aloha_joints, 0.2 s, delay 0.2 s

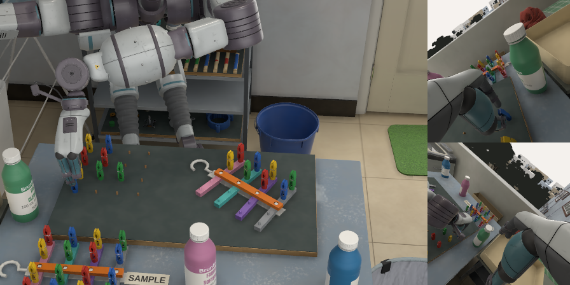R joints 154 81 -67 111 -86 104 -151, 550 -479 363, 0 0 -100, 100 0 0, 119, tips 21 -14 152, 30 130 154, 6 130 155. L joints 145 -2 -98 89 72 -76 85, 714 -316 80, 0 0 -100, -98 17 0, 11, tips 21 -35 153, 23 -79 155, 9 -55 93. Torso joints 276. Camera 2087 -288 1240, -76 19 -63, 25 97 -1
[2.534, -0.030, -1.716, 1.554, 1.252, -1.335, 1.487, 0.09, 0.021, -0.035, 0.153, 0.023, -0.079, 0.155, 0.009, -0.055, 0.093, 2.687, 1.419, -1.162, 1.930, -1.508, 1.810, -2.627, 1.00, 0.021, -0.014, 0.152, 0.030, 0.130, 0.154, 0.006, 0.130, 0.155, 0.276]

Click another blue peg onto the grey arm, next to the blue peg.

[2.509, -0.028, -1.702, 1.556, 1.227, -1.349, 1.486, 0.01, 0.022, -0.042, 0.153, 0.025, -0.070, 0.155, 0.009, -0.055, 0.093, 2.685, 1.420, -1.163, 1.931, -1.508, 1.808, -2.628, 1.00, 0.021, -0.014, 0.152, 0.030, 0.130, 0.154, 0.006, 0.130, 0.155, 0.277]
